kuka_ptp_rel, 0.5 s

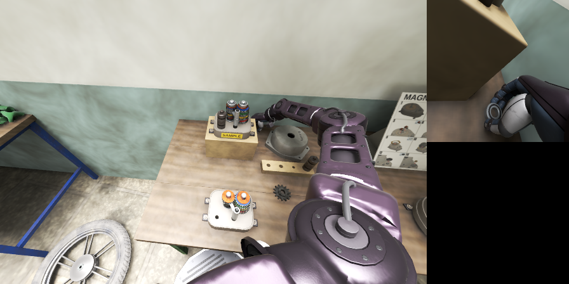R joints 70 68 -97 53 132 -37 -54, 515 -495 13, 0 0 -100, 96 27 0, 25, tips 13 20 105, 20 56 106, 5 57 105, -8 34 54, -18 33 49. Torso joints 659. Base. Head -29 49. Camera 119 -40 558, 58 -31 -75, -48 -88 0

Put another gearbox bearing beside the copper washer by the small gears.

PTP_REL {A1 16.85, A2 6.25, A3 -4.86, A4 9.79, A5 -12.69, A6 -7.98, A7 13.84}
GRIP(8.0)
SET_thumb({thumb_x 1.2, thumb_y 9.9, thumb_z -6.7})
SET_index({index_x -0.9, index_y -6.0, index_z -2.9})
SET_middle({middle_x -0.4, middle_y -6.1, middle_z -3.6})
SET_ring({ring_x 0.0, ring_y 0.0, ring_z -2.4})
SET_little({little_x 0.9, little_y 0.5, little_z -3.5})
SET_torso({t1 1.0})
